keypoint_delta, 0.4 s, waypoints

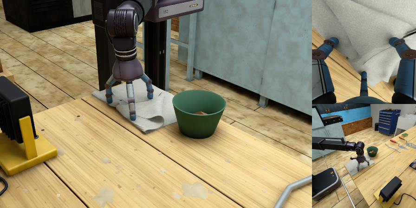R -70 502 908, 6 100 4, 93 -4 -38, 126, tips 0 -71 147, 61 35 147, -62 36 146. Camera 1369, 0 49 87, 100 -1 0

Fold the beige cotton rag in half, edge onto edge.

R499500499506500500498500504t500501500i500500500m500500500
